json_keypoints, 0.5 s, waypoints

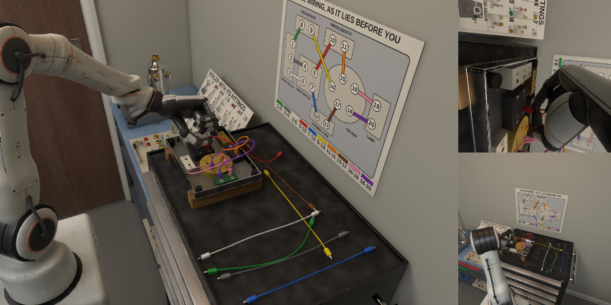R 568 190 88, 33 -72 -60, 91 42 0, 0, tips 20 59 153, 27 77 156, 9 63 95, -14 59 85, -30 58 77. Base. Camera 238 -651 740, 34 72 -60, 91 -42 0
{"arm": {"points": [527.9, 276.9, 160.4, 558.8, 185.7, 88.0, 577.0, 194.1, 88.0], "thumb": [20.4, 58.6, 152.6], "index": [27.1, 76.7, 156.3], "middle": [9.2, 62.9, 95.3], "ring": [-13.7, 59.2, 84.8], "little": [-30.3, 57.5, 76.9]}, "base": [0.0, 0.0, 0.000]}

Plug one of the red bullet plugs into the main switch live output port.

{"arm": {"points": [526.5, 276.2, 155.2, 557.0, 184.4, 83.3, 575.7, 193.0, 83.2], "thumb": [26.4, 71.1, 146.5], "index": [29.3, 62.4, 148.0], "middle": [9.2, 62.9, 93.1], "ring": [-14.8, 59.2, 82.9], "little": [-30.0, 58.6, 74.6]}}
